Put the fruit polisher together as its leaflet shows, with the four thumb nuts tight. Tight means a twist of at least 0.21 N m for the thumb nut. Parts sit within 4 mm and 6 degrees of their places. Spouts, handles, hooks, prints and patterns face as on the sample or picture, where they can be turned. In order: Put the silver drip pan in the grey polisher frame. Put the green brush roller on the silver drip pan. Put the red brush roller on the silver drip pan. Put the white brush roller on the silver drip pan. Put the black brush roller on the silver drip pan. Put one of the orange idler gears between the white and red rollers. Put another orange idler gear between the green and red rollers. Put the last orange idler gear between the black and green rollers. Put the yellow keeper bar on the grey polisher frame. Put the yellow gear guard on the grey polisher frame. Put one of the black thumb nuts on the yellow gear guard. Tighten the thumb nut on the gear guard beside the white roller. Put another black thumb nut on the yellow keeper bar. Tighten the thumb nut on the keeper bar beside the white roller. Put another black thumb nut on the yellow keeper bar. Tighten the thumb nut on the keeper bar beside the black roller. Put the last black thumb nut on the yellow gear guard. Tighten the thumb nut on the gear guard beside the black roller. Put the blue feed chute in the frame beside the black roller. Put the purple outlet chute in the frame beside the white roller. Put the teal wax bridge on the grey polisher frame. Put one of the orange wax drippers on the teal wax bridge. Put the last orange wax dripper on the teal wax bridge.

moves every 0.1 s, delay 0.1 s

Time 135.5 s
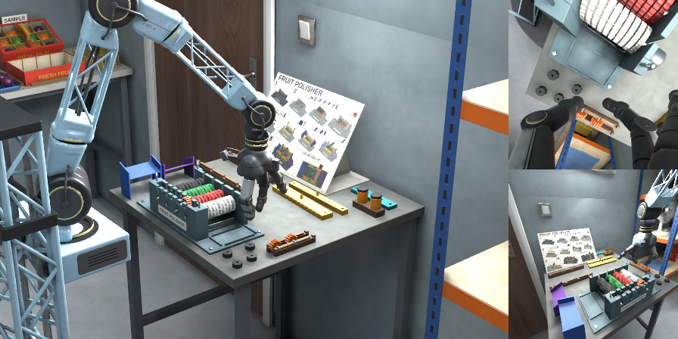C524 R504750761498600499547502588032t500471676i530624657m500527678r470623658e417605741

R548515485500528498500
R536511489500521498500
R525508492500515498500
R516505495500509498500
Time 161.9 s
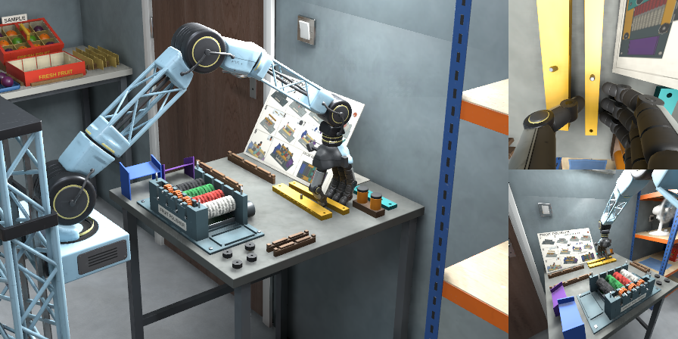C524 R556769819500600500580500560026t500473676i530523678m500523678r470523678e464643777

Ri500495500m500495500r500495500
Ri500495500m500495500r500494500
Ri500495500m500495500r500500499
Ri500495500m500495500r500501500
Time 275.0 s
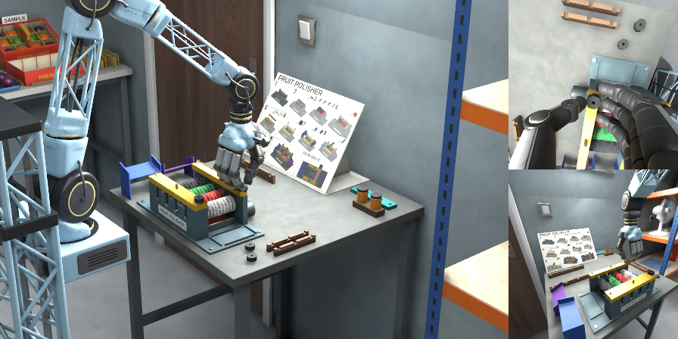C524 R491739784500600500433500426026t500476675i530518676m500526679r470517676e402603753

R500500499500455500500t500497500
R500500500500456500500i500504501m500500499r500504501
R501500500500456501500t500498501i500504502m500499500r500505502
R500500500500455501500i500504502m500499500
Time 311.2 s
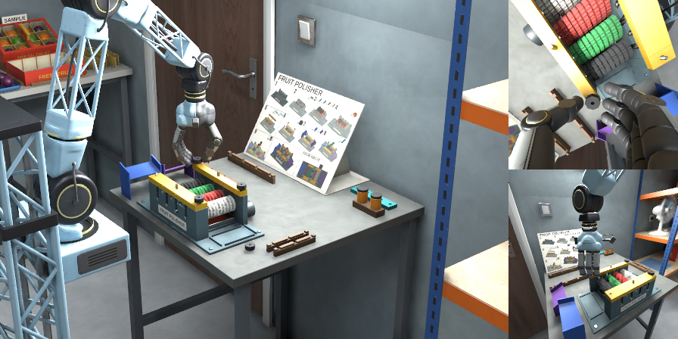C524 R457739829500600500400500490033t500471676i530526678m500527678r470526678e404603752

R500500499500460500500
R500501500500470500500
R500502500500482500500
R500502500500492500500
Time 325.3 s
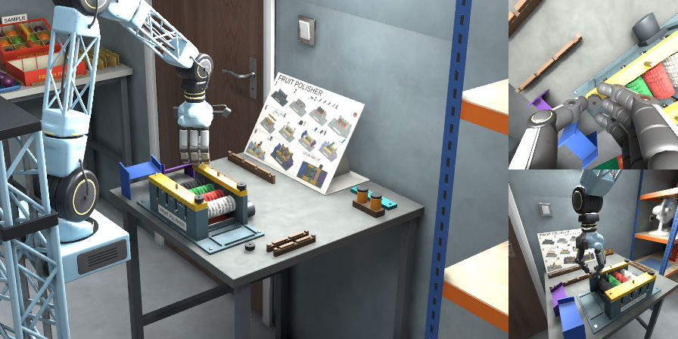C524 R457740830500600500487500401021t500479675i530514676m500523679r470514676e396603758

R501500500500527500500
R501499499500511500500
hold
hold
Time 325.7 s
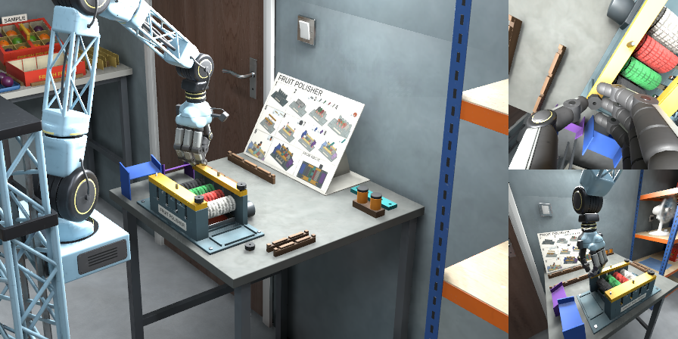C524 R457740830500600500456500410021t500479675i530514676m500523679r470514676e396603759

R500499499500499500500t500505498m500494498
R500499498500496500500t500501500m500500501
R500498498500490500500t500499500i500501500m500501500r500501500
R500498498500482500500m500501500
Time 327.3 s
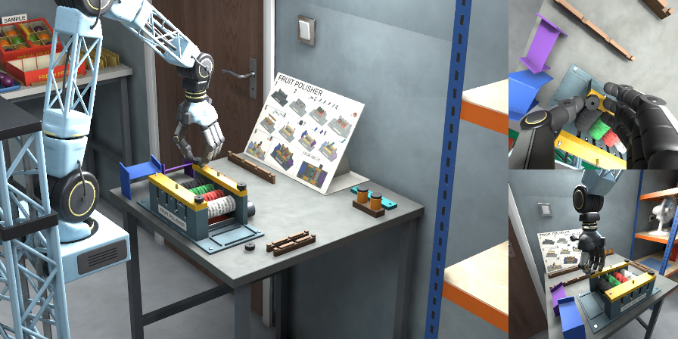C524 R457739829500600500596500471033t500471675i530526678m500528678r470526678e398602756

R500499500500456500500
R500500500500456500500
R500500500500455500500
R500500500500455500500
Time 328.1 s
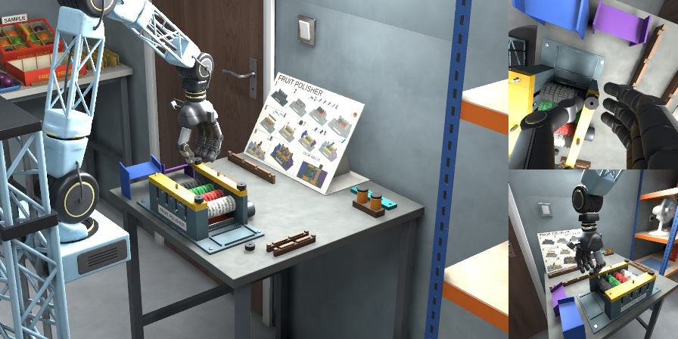C524 R457739830500600500557499582033t500471675i530526678m500528678r470526678e400603755

R499500501500455500500
R500500500500455500500
R500499500500455500500
R500500499500456500500
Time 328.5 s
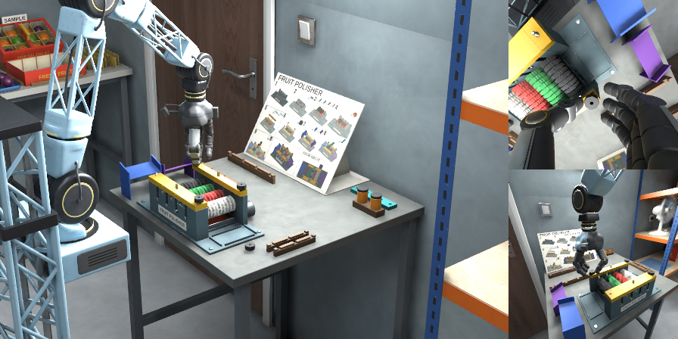C524 R457739830500600501497499600033t500471675i530526678m500528678r470526678e401603754

R500500500500456500500
R500500500500455500500
R500500500500455500500
R499500499500455500500
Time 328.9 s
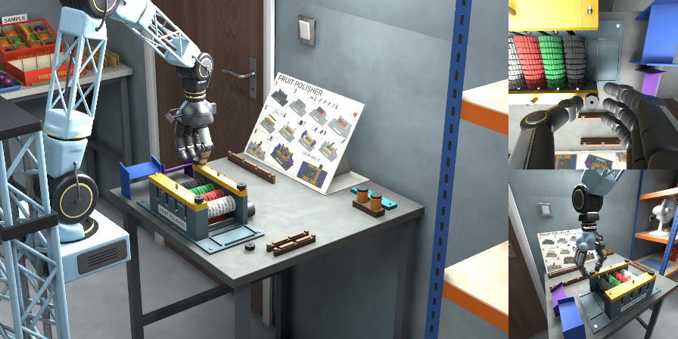C524 R457739830500600501438500579033t500471675i530526678m500528678r470526678e402603753

R499500499500455500500
R500500499500456500500
R500500500500456500500
R500500500500455500500
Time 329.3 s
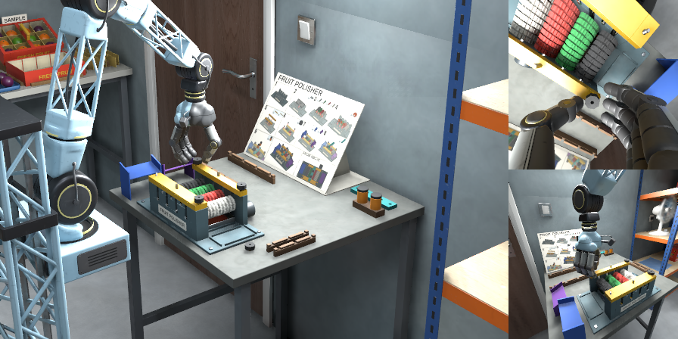C524 R457739829500600501404500528033t500471675i530526678m500528678r470526678e403603752

R500500500500455500500
R500500499500455500500
R501500499500456500500
R500500499500458500500
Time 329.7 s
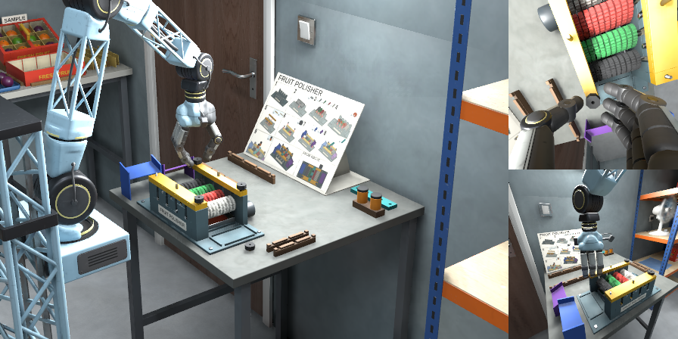C524 R457739829500600500406500465033t500471675i530526678m500528678r470526678e405603751

R500501500500463500500
R500502500500472500500
R500501500500485500500
hold
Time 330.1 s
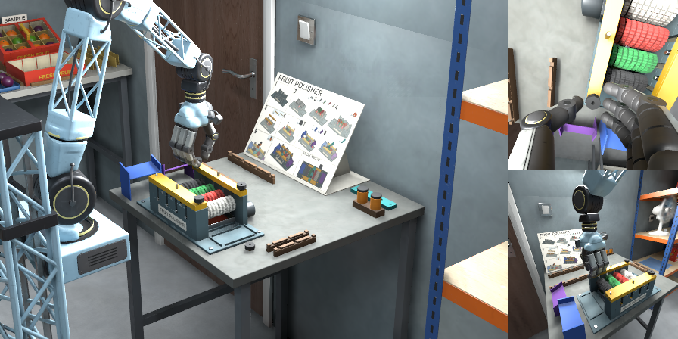C524 R457740829500600500432500426033t500471675i530526678m500528678r470526678e406603750

hold
R501500500m500499500
R501501501500501500500t500503501i500496501m500495500r500496501
R501501501500503500500t500504501
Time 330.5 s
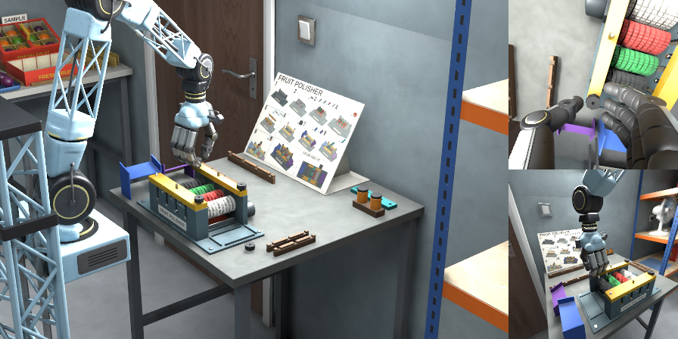C524 R457740829500600500433500426033t500471675i530526678m500527678r470526678e406603750

R501500500500505500500t500504500i500495500m500495500r500495500
R500500500500509500500t500505500i500494500m500499500r500494500
R500500500500514500500t500506500i500494500r500494500
R500500500500522500500i500494500r500495500
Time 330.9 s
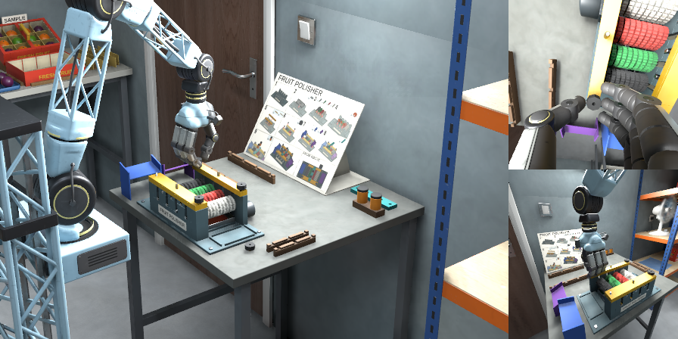C524 R457740829500600500426500432026t500475676i530520678m500524679r470520678e406603751

R500500500500530500500t500499500i500494500r500494500
R500500499500538500500i500494499r500494499
R500500499500542500500t500499499i500494499r500494499
R500500500500544500500i500494500r500495500
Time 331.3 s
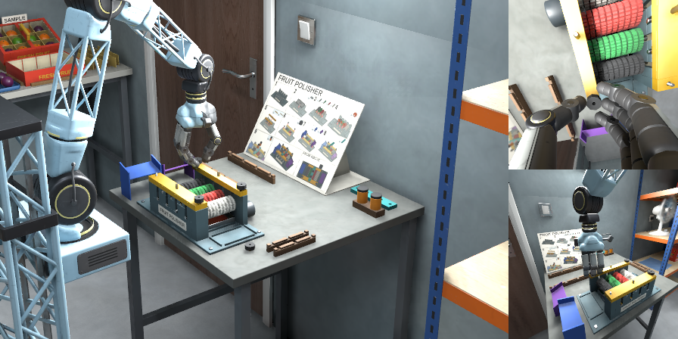C524 R457740829500600500404500471026t500475676i530513678m500524679r470513678e406603751

R500500500500545500500r500495500
R500500500500545500500i500496500r500496500
R500499499500545500500t500506498i500498499m500496499r500499499
R500500499500545500500t500514495i500495497m500492497r500496497
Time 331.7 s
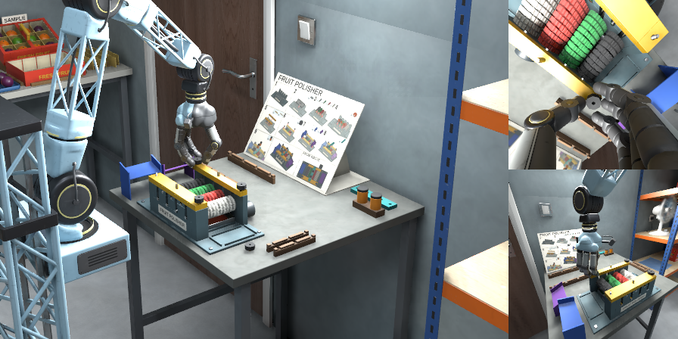C524 R457740829500600501406500533026t500475676i530508678m500524678r470508678e404603752

R500500500500545500500t500520492i500493496m500489496r500493496
R499500500500544500500
R498500501500544500500i500495498m500488496
R498499501500545500500
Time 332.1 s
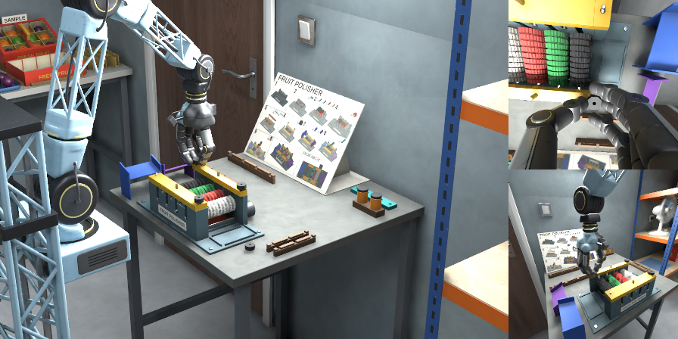C524 R457740829500600501443499582020t500479674i530501674m500523678r470502674e403603753

R498499502500545500500t500516494r500499500
R499499502500545500500r500499500
R499499502500544500500
R499499502500544500500
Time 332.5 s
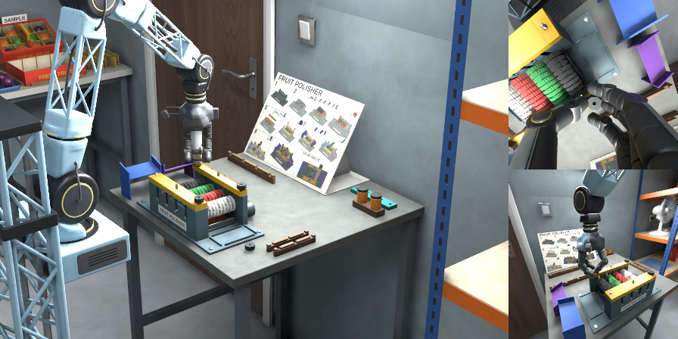C524 R457740828500600501503499600020t500479675i530499674m500523678r470501674e402603754

R499499503500545500500
R499500503500545500500
R500499503500545500500
R500499503500543500500
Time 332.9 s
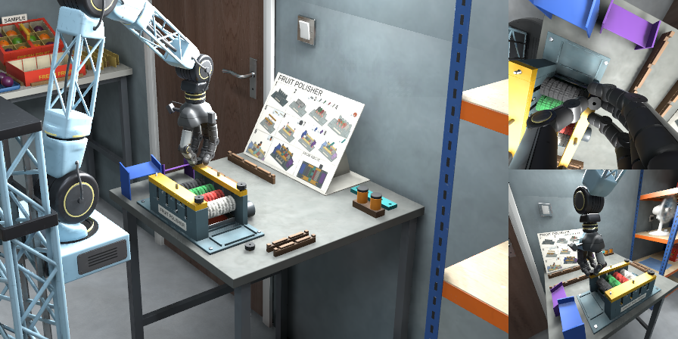C524 R457740828500600500561500579020t500479675i530499674m500523678r470501674e401603754

R501499503500537500500
R501499503501531500500
R501499503501528500500m500487496
R501499503500527500500
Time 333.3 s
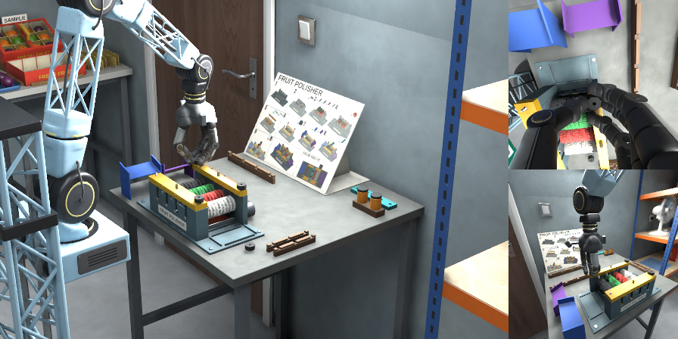C524 R457740829500600500592500539020t500479675i530499674m500523678r470501674e400603755

R501499503500527500500
R502499502500527500500
R502499502500527499500
R502499502500527499500t500517493m500486496r500499500
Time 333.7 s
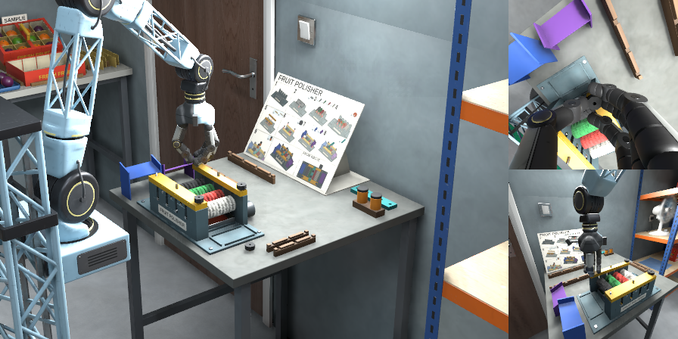C524 R456740829500600500600500502020t500480675i530499674m500523678r470501674e399603756

R502499502500527500500
R502499502501527500500
R502499502501527500500
R502499501500527500500
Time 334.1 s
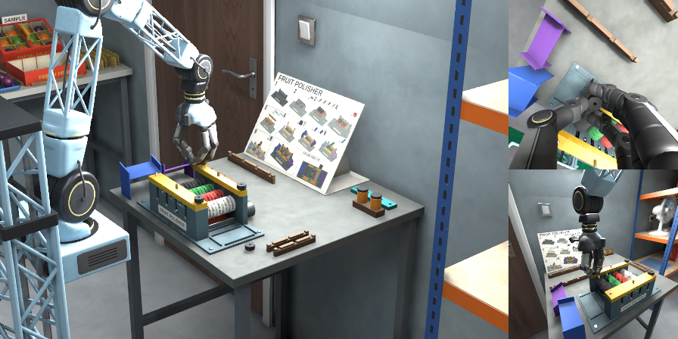C524 R456740829500600500594500465020t500480675i530499674m500524678r470500674e399603756

R503500501500527500500i500499500m500484495
R503499501500527500500
R503499500500527500500
R503500500500526500500
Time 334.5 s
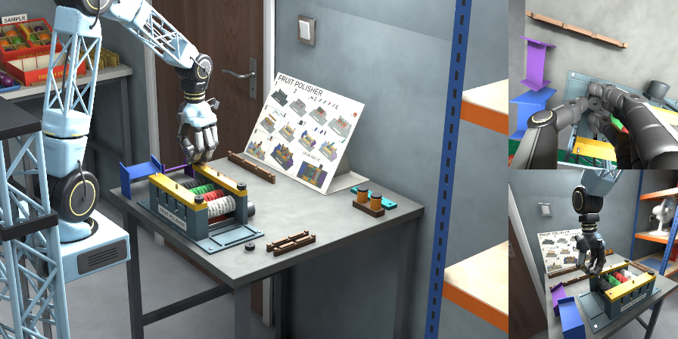C524 R456740829500600500574500433020t500480675i530499674m500524678r470500674e398603757

R502499500500520500500
R502499500500514500500
R502500499500510500500
R502500499501509500500
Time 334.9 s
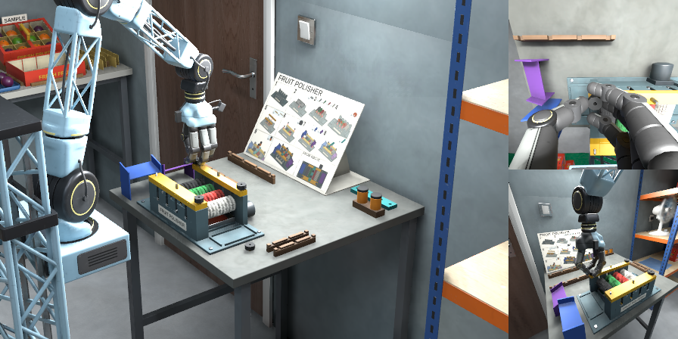C524 R456740830500600500555500416021t500480675i530498674m500524679r470500674e398603757

R502499499501509500500
R502499499500510500500
R500500500500497500500
hold
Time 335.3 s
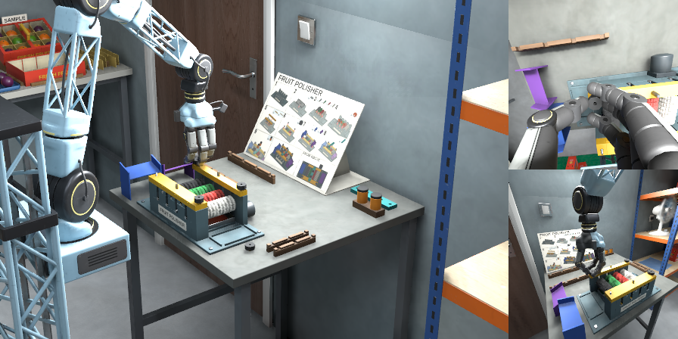C524 R456740830500600500544500410021t500480675i530498674m500524679r470500674e397603757

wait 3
Rt500509497m500490497
Rt500501500m500499500
Rt500499500i500501500m500501500r500501500
hold
Rt500500499i500502500m500501500r500502500
Rt500499499i500502500m500501500r500502500
Rt500496500i500505501m500505500r500505501
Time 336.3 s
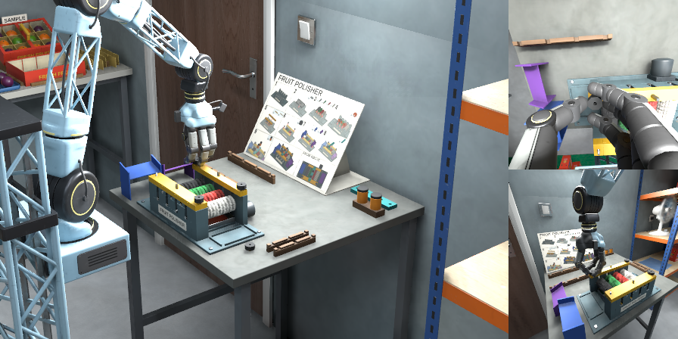C524 R456740830500600501551501414025t500479675i530500674m500526679r470501674e397603757

Rt500490500i500515502m500508499r500515502
Rt500489501i500518503m500510499r500519503
Rt500493501i500519503m500505499r500520503
Rt500498501i500515503m500499500
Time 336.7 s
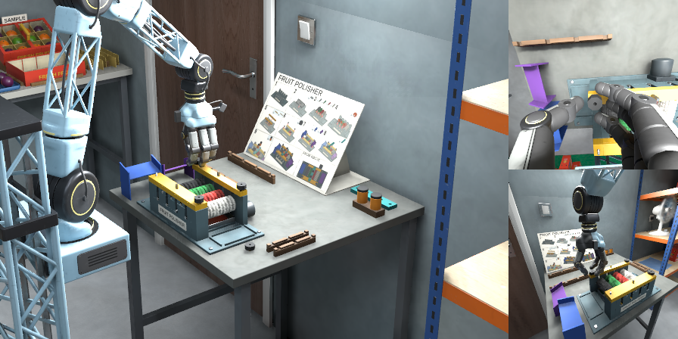C524 R456740830500600501550501414041t500470675i530514676m500535678r470516676e397603757

Rt500501500m500496500
R500497500t500502500m500496500r500503501
R500490500t500502500m500497500
R501483497500503500500i500501500m500497500r500501500
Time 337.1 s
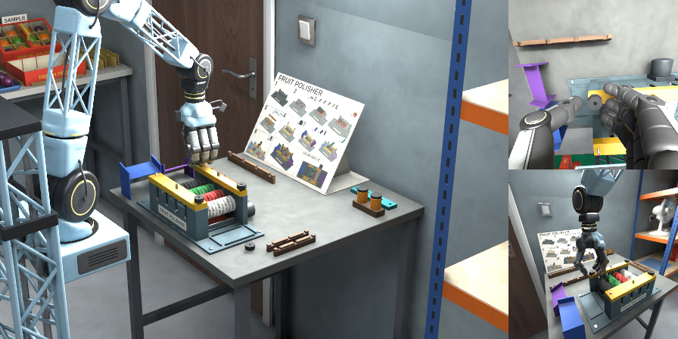C524 R456739830500600501550501414039t500470676i530526678m500532678r470526678e397603757

R504478492500506500500m500497500r500501500
R509481481500509500500m500497500
R516490467500512500500
R522500454499514500500
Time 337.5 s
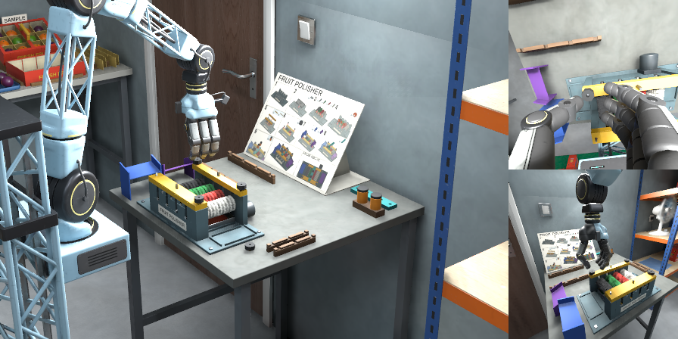C524 R459732825500600501542501409034t500471676i530526678m500528678r470527678e395601752

R527505445499515500500m500499500
R529506440500516500500
R530505439500516500500
R530505439499516500500
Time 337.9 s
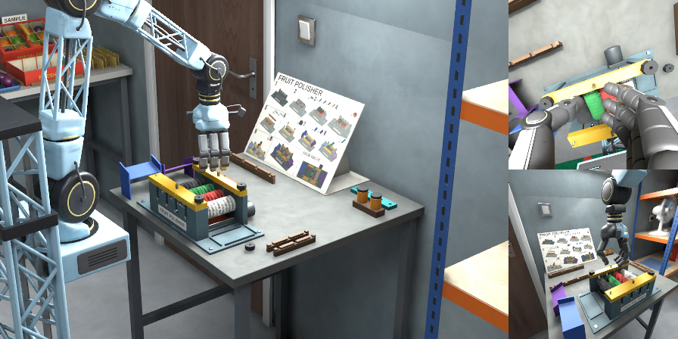C524 R470734802500600501522501402033t500471676i530526678m500527678r470527678e394600745

R530506440499516500500
R529506439499516500500
R529505438499516500500
R529507440499517499500
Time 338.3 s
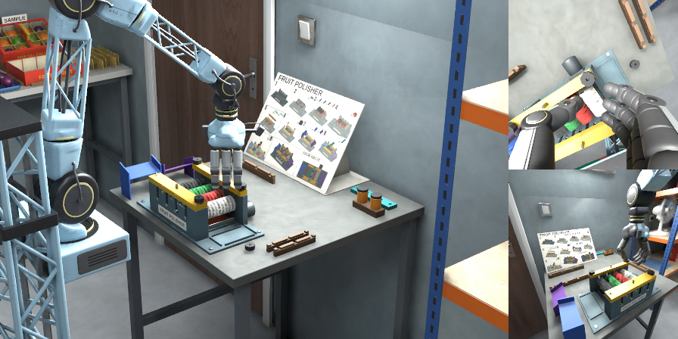C524 R483736778499600501499501400033t500471676i530527678m500527678r470527678e395600741

R529511441499517499500
R526521448499518500500
R521534459498518500500
R514543472498517500500
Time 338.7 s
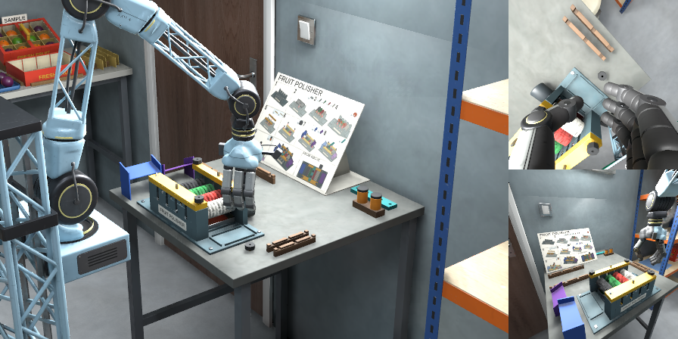C524 R494742755499600501475501403033t500471676i530527678m500527678r470527678e403601742

R507545485499514499500
R503539494499511499500
R500530500499508499500
R499519501499505499500
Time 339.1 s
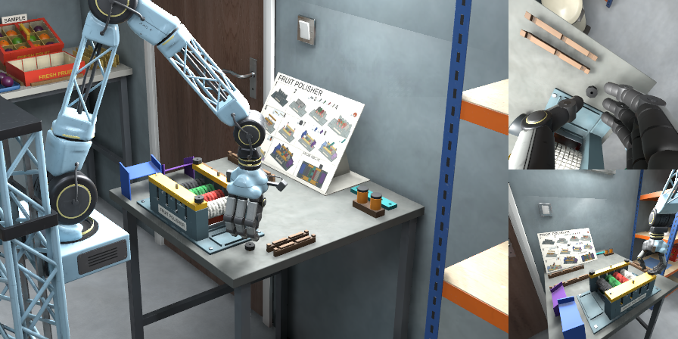C524 R497759750499600500457500410033t500471676i530527678m500527678r470527678e417606750

R500511500500502499500
R500505500
hold
R499501501500500500500
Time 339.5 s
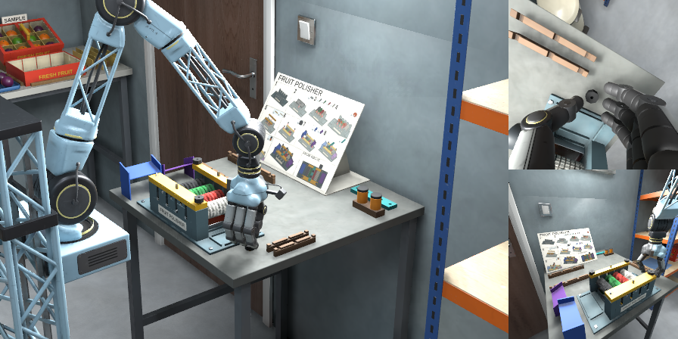C524 R497763750500600500454500411033t500471676i530527678m500527678r470527678e421607752

hold
R500500500
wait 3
R500501500500501500500t500499500i500502500m500501500r500501500
R500503501
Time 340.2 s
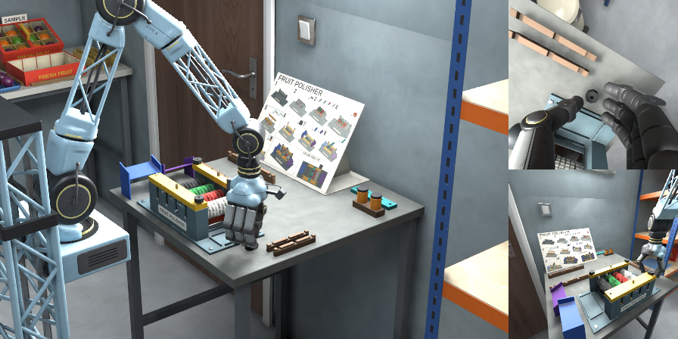C524 R497763750500600500454500411033t500471676i530527678m500527678r470527678e421607752

R501505501500501500500i500501500
R501506502500501500500
R501506501
R500506501500501500500
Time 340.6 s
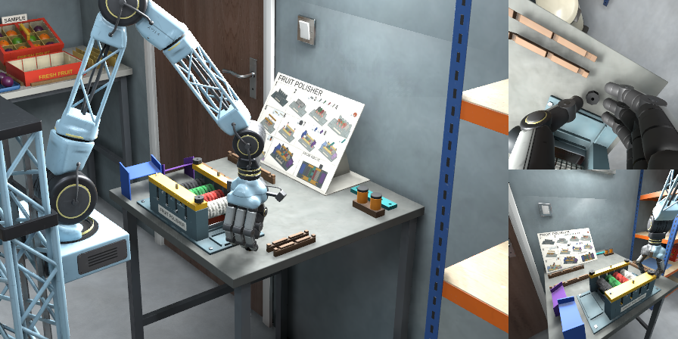C524 R497765750500600500453500412035t500470676i530528678m500528678r470528678e422608753

R500506500
R500506500500501500500
R500506500
R500506500
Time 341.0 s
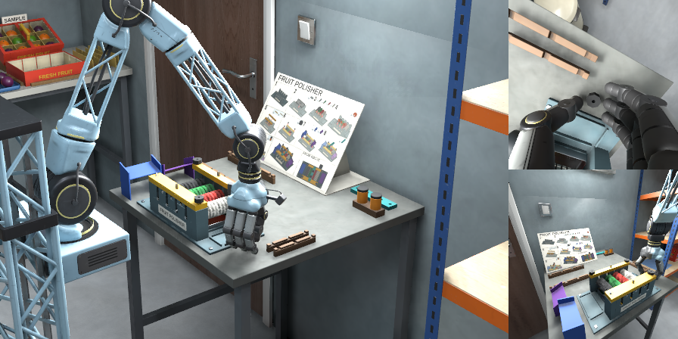C524 R497768751500600500452500413035t500470676i530528678m500528678r470528678e424609754

R500506500
R500506499
R500500500
hold
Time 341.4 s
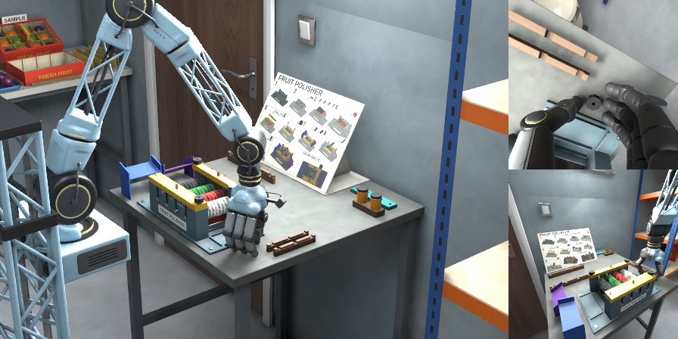C524 R497770750500600500451500413035t500470676i530528678m500528678r470528678e426610755

hold
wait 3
Ri500499500m500499500r500499500
Rt500504500i500495500m500496500r500496500
Rt500508500i500492500m500493500r500492500
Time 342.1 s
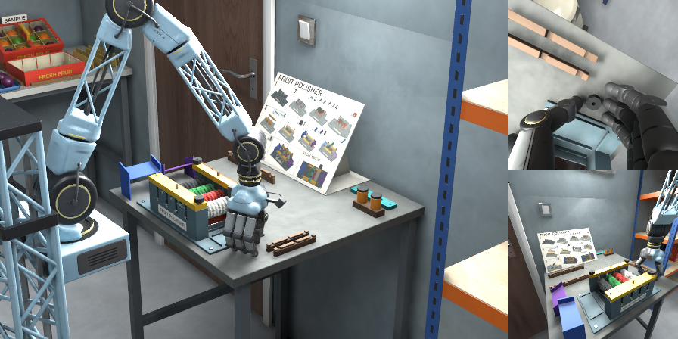C524 R497769751500600500451500413034t500470676i530527678m500528678r470527678e426610755

Rt500511500i500495500m500490500r500490500
Rt500505500i500495500m500495500r500495500
Rt500501500i500498500m500499500r500499500
Rt500503498i500498499m500497498r500500499
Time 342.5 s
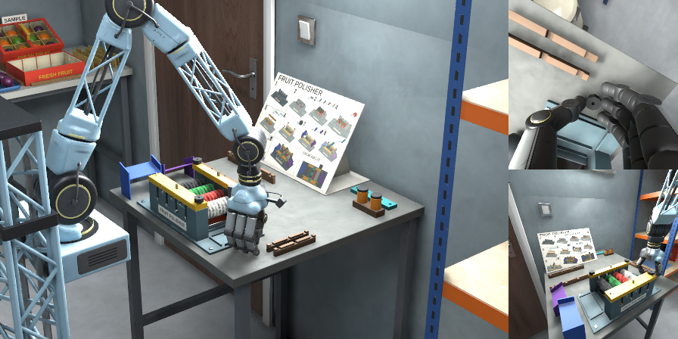C524 R497769751500600500451500413024t500476676i530521678m500523679r470519678e426610755

Rt500507497i500497499m500495498r500498499
Rt500509497i500496499m500494498r500497499
Ri500497499m500493498r500497499
Rt500508498m500492498
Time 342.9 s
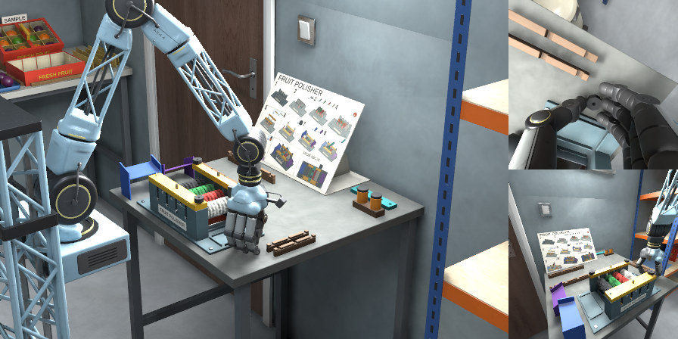C524 R497769751500600500451500413023t500478675i530517677m500524678r470517677e426610755

Ri500498500m500491498r500498500
Ri500499500
R500499499i500499500
R500498499t500507498i500499500m500489497r500499500
